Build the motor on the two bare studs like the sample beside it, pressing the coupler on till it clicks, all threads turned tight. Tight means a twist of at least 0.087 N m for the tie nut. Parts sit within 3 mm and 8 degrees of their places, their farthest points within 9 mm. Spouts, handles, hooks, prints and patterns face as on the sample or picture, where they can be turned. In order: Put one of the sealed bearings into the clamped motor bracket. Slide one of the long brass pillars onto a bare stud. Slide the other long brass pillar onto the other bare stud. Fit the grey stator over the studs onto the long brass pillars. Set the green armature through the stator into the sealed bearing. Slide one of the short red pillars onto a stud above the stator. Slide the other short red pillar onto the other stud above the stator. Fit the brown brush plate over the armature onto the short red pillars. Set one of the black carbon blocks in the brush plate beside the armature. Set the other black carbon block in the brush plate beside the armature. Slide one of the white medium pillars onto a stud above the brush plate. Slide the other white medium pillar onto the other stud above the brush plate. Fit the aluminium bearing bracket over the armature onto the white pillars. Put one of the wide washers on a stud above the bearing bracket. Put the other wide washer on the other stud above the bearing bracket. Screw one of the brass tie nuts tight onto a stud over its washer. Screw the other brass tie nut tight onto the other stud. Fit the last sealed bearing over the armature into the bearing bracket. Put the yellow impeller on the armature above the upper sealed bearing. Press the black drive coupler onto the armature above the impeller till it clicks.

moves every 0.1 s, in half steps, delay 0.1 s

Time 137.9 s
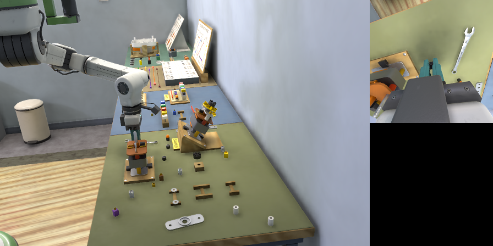C524 R447645530501600500497500600011e378570573

R500414455500496500500
R497414444500496500500
R497418439499494502500
R498424431499494502500
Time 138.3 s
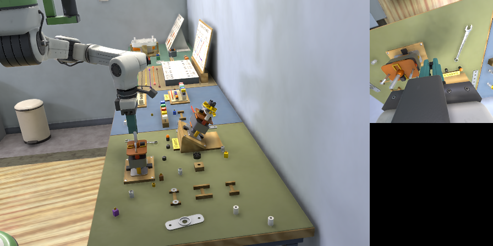C524 R446627520501600500494500600011e383563575

R498434425500494500500
R497450422500494500500
R498470425
R499500440498496499500
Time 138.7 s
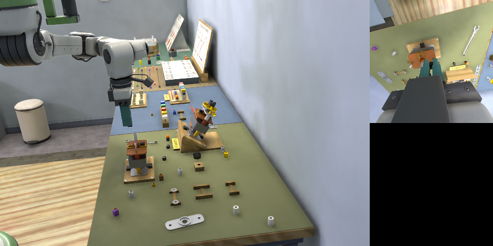C524 R446614503500600500490500599011e404560573

R499524461
R499532480500498500500
R500528494
R500516500
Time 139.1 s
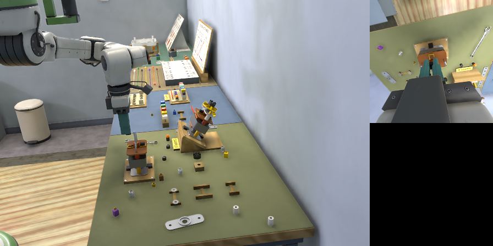C524 R446619497501600500488500599011e409564571

hold
hold
hold
R500508500
R502518501
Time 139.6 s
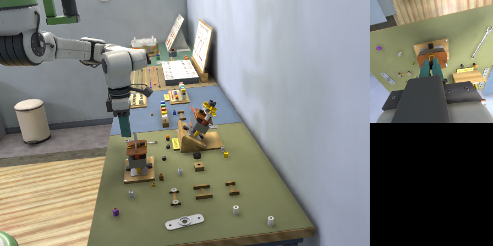C524 R446620497501600500488500599011e408565571

R502528501
R503534499
R503530499501500498500
R500520500
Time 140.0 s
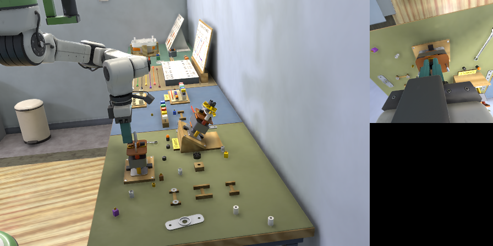C524 R446627497501600500488500599011e407568570

R500514500
R500512500
hold
R500502500
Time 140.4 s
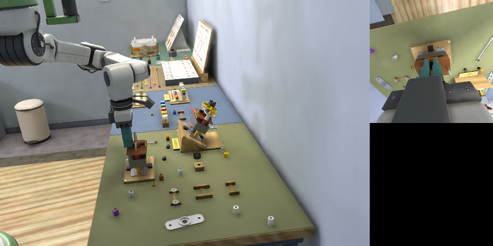C524 R446630497501600501488500599011e406570570

hold
hold
R498498499500500500510
R498498499500500500506
R500500500
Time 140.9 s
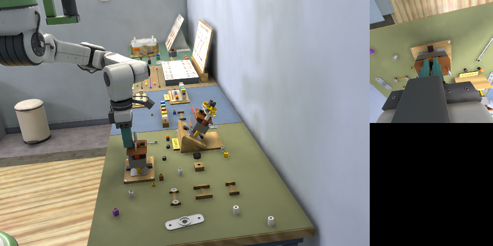C524 R446630497501600500488500599011e406570570

hold
R500498500
R500486500
R500472500
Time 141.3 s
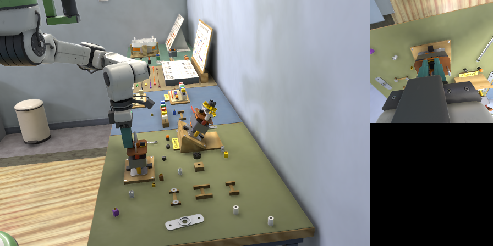C524 R446629497501600500488500599017e406570570

R501448498
R503430497
R512434490500494500500
R530450477500488500509
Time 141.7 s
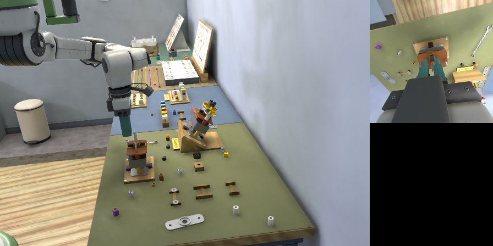C524 R447618497501600500488500599017e409564571

R553474460500478500500
R571494447499472502500
R580508438499468502500
R583516437500466500500
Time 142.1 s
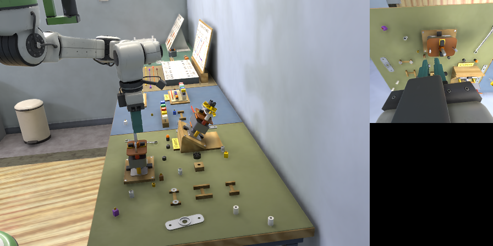C524 R459613488500600500471500596019e425563565

R583520437501466498500
R583524437501466498500
R583526437499466497500
R585528438499468497500
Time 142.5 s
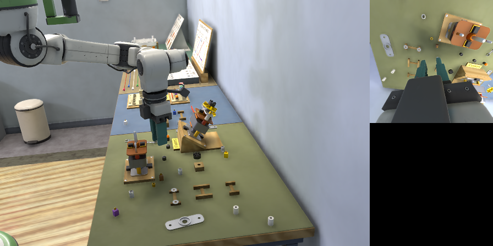C524 R477618474500600501448499585026e444567551

R584530439498468499500
R582532439498468499500
R582534439499468497500e549508426
R582536441501468498500
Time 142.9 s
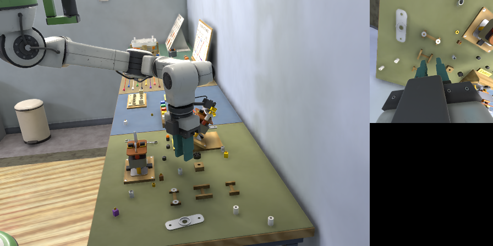C524 R495624460499600500429500570026e456571536

R582538441501468498500
R581540443499468497500
R579542442499468497500
R578544444499468497500
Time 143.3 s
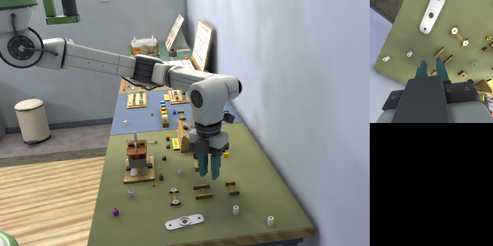C524 R512633447499600500414499551026e465573518

R569546451499472497500
R555544461501478498500
R534538478501488498500
R516530491
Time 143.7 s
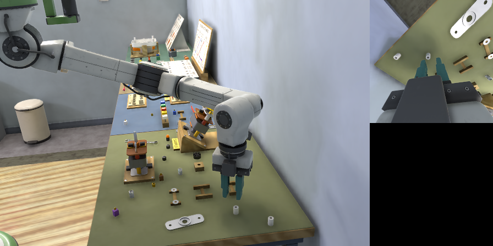C524 R525642437499600500406499534026e470575499

R508516501
R502504501501500498500
hold
hold
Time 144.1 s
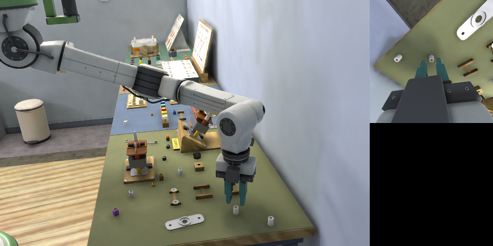C524 R526645437500600500406500533026e470576496

hold
hold
R500506500
R500514500
R500524500
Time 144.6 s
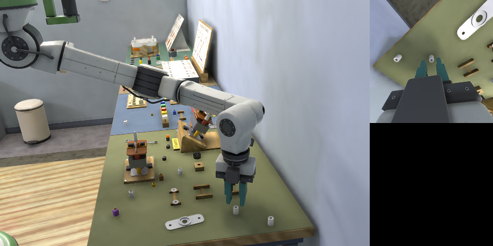C524 R526646437500600500406500533026e470576496

R500528500
R500524500
R500516500
R500508500
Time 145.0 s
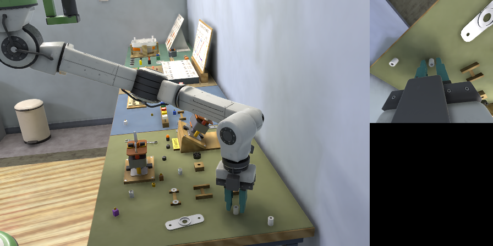C524 R526652437500600500406500533026e469579495

hold
hold
R500500500500500500474
hold
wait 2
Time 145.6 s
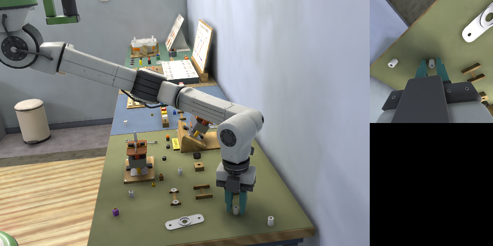C524 R526653437500600500406500534023e469579494

hold
hold
hold
hold
R500492500e502490507
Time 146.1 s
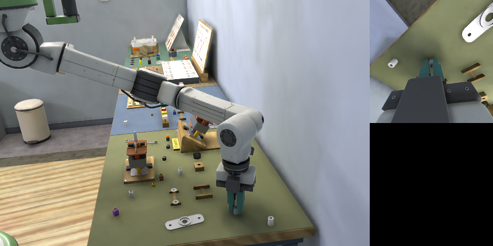C524 R526653437500600500406500534012e469579494

R500480500
R494460504500496500500
R483442511500492500500
R465434525500486500500
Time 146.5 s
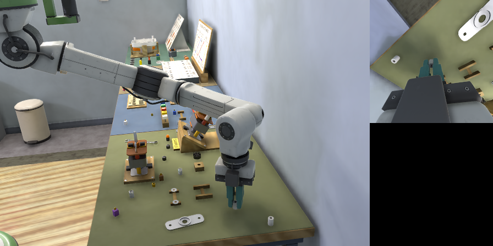C524 R525647438501600500405500532012e469577496

R442440541500478500500
R426446551499472502500e473500590
R419452557499470502500e467502588
R416454559501468503500e463504582
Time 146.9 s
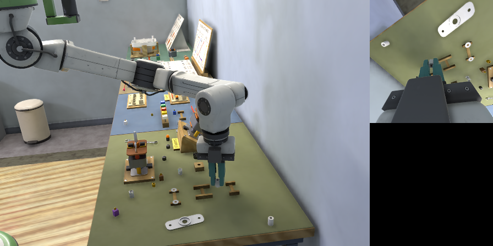C524 R513634447501600500401501515012e466576512

R416456559501468503500e459508576
R416458559499468502500e458502572
R415462558499468502500e459484576
R414464560501466503500e460464579
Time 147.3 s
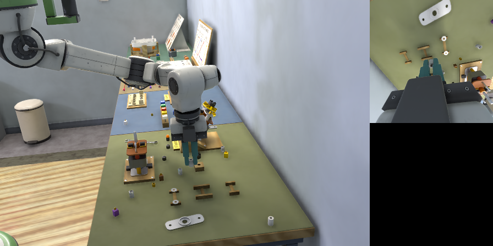C524 R495625459501600500400501492012e457576530

R414464560501466503500e456460578
R414468560499466502500e451458576
R411472561499466502500e443460573
R411472561499466502500e435474566
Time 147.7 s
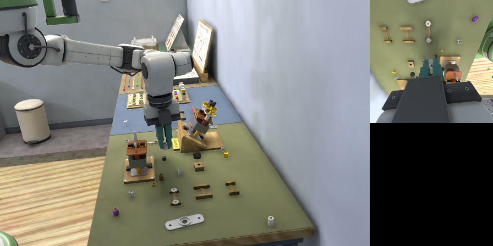C524 R474617474501600500407501464012e444567551

R412474559499466502500e429472565
R420482556499470502500e429466559
R431492549501474503500e433478550
R451504535501480503500e448496532
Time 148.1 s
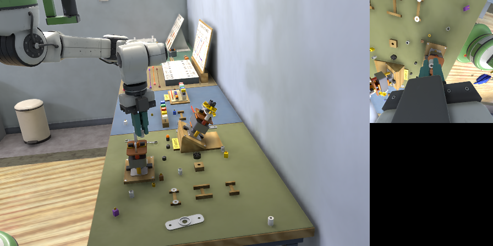C524 R459613485501600500416501446012e433562561

R472516517500488500500
R489516507
R497510501
hold
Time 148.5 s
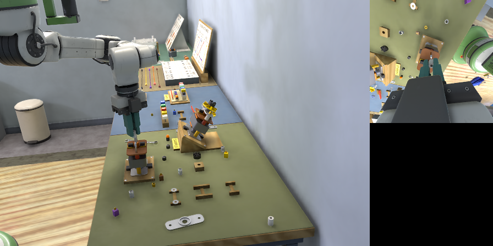C524 R453616488501600500420501440012e425563565

hold
R500498500
R500504500
R500514500
R500520500499500502500
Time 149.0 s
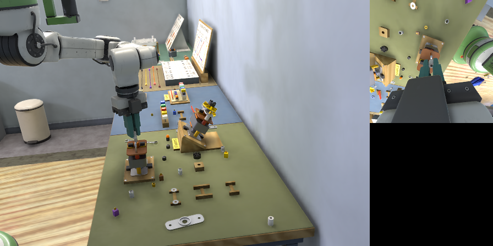C524 R454617488501600500420500440012e424563565

R500520500
R500518500502500501500
R500518500
R500518500
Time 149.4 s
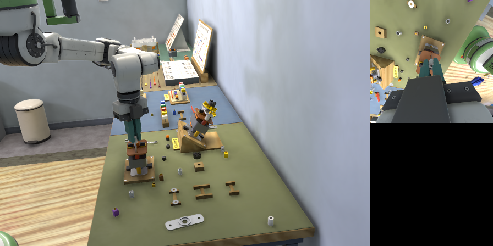C524 R454621488500600500420500440012e424565565

R500520500
R500522500
R500524500
R500524500
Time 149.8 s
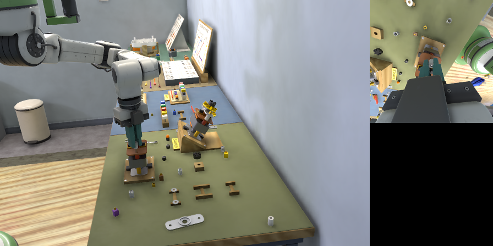C524 R454626488500600501420500440012e423568565

R498520499
R498512499
R500504500
hold
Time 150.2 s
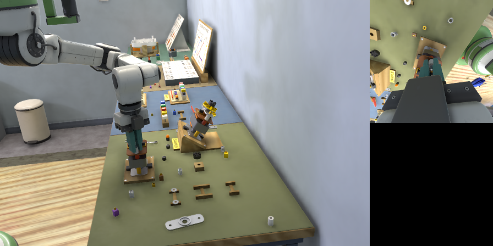C524 R454630488500600501420500440012e422570564

hold
R500500500500500500510
R500500500500500500507
hold
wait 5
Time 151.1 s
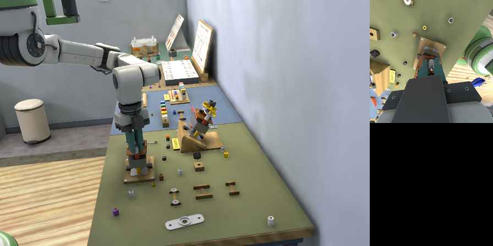C524 R454630488500600501420500440019e422570564

R500492500
R500480500
R501460498
R503438497
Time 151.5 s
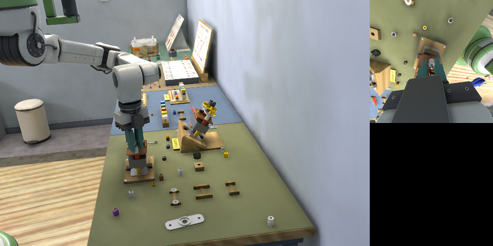C524 R454628488500600500420500440019e422569564

R516436487498498499507
R537454475495496496500
R560480458493494495500e553492473
R578498444492492493500
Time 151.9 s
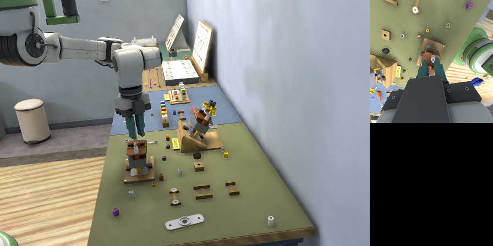C524 R458616486501600499421500439019e428564563

R589510437490490492500
R592518436490490492500
R594522437491490490500
R592524436491492490500
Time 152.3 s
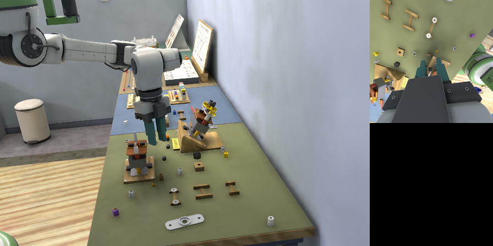C524 R476617473506600493425499434026e441567553

R591524438491492490500e548514445
R593524439491490490500
R593526439492490488500
R592526436492490488500
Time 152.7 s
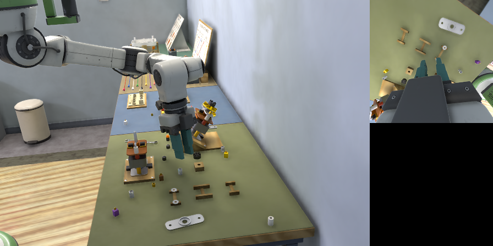C524 R496622459512598487430499429026e452570541

R591526438492490488500
R593528439491490490500e537508435
R592528440493490489500
R591530440493492489500
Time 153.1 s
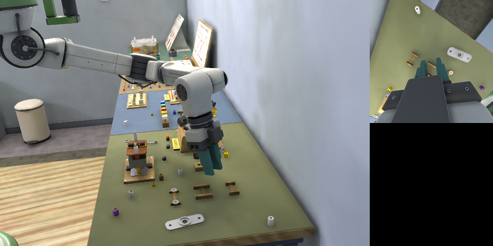C524 R518629444521596482436499423026e463574523

R591534440492492488500
R590536442492490488500
R584538446493492489500
R576542451495492490500
